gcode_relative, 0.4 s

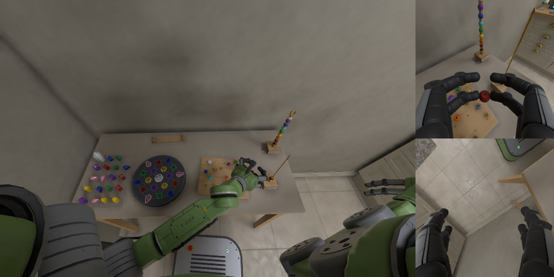R 300 -634 219, 0 0 -100, 51 86 0, 126, tips 18 -74 147, 18 74 147, -18 74 147, -18 -74 147. L 409 -173 193, 65 -55 -53, -65 -76 -1, 15, tips 18 15 130, 18 -15 131, -18 -16 131, -18 17 131. Base. Camera 104 2 812, 58 4 -81, 6 -100 0

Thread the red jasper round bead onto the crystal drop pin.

T2 G91 G1 X1.9 Y-49.5 Z77.4 A-0.3 B-0.1 C-6.8 S14.7
T2 M100 (middle) 0.0 0.3 -1.5
